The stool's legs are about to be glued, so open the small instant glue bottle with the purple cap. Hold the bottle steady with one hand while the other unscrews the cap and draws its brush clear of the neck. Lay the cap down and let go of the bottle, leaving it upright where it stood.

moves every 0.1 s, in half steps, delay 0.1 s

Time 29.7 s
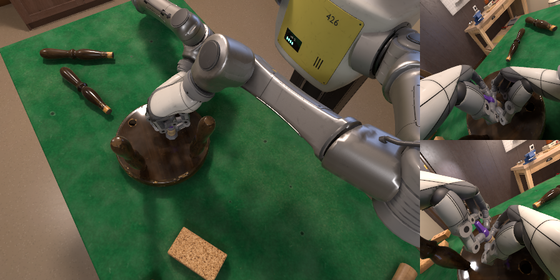C562 R482645332515547413402500483005t517536622i519566623m507549568r489547560e454631453 L482638333500600500598500518004t517463622i519435624m507451568r489454560e570575274

Rt505532483 L502498501500486500500t502477490
Rt505532483 L502498501500476500500t502477490
Rt505532483 L502498501500472500500t502475488i505524485
Rt505532483 L501498503500474500500t503472486i506526483
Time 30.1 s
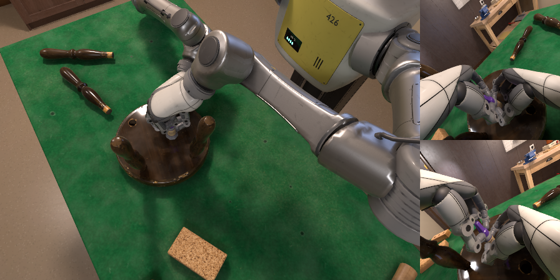C562 R482645332516547413402500482005t517536622i519566623m507549568r489547560e454631453 L482638333500600500595500531004t517463622i519435623m507451568r489454560e568574276

Rt505531483 L502498501500484500500t503469484i506529481
Rt505531484 Lt503468483i506529480
Rt505531484 Lt503468483
Rt505531484 Lt504468483
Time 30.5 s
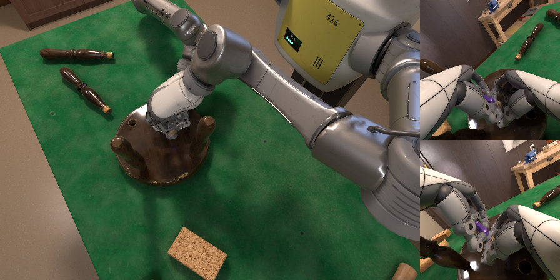C562 R482645332516547413402500482005t517536622i519566623m507549568r489547560e454630453 L482638333500600500593500537004t517463622i519435623m507451568r489454560e566574277

Rt505531484 L504498502500496500500t504468483
Rt505531484 L504498502500486500500t504468483
Rt505532484 L501498503500476500500t504468483
Rt505532484 L501498503500470500500t504468483e473490523
